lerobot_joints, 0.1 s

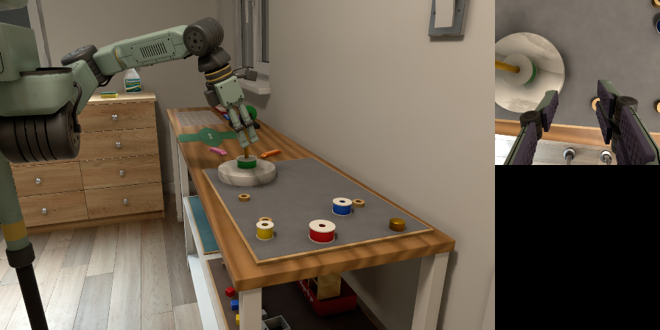R joints -86 102 68 128 83 85 -50, 638 117 160, 36 3 -93, 6 -100 -1, 44. Torso joints 583. Base. Camera 382 -722 369, 29 91 -31, 95 -31 -2
{"j1.pos": -85.8, "j2.pos": 102.4, "j3.pos": 68.3, "j4.pos": 128.4, "j5.pos": 82.9, "j6.pos": 85.2, "j7.pos": -49.8, "grip.pos": 37, "t1.pos": 582.8, "forward.pos": 0.0, "left.pos": 0.0, "turn_left.pos": 0.0}

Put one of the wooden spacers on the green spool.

{"j1.pos": -84.7, "j2.pos": 99.6, "j3.pos": 72.6, "j4.pos": 133.8, "j5.pos": 86.5, "j6.pos": 82.0, "j7.pos": -49.7, "grip.pos": 37, "t1.pos": 582.8, "forward.pos": 0.0, "left.pos": 0.0, "turn_left.pos": 0.0}
